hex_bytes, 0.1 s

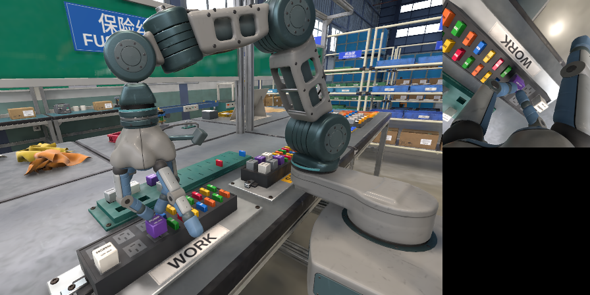R -137 219 351, 0 100 0, -68 0 -73, 3, tips 0 -11 157, 124 0 138, 0 11 157, -124 0 138. Base. Camera 326, -1 29 96, 100 4 0

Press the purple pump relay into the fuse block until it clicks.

800800800800800800FF88008108008008008008007F0801800800800800800800
